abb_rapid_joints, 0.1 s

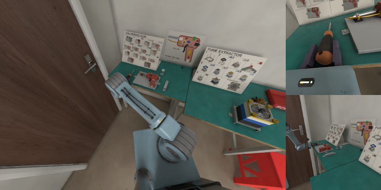R joints -41 73 -12 85 -128 82 -42, 688 211 16, 85 -53 -6, -53 -85 0, 43. Torso joints 511. Head -9 55. Camera 11 174 688, 57 -9 -82, -15 -99 0
MoveAbsJ [-41.3,72.8,-11.7,85.0,-127.7,81.9,-41.9], vmax, fine, tool0;
g_MoveTo 42.9;
Set_torso [510.9];
Set_head [-8.5,55.0];

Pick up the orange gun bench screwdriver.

MoveAbsJ [-41.4,72.9,-11.7,84.9,-127.6,81.9,-41.9], vmax, fine, tool0;
g_MoveTo 2.9;
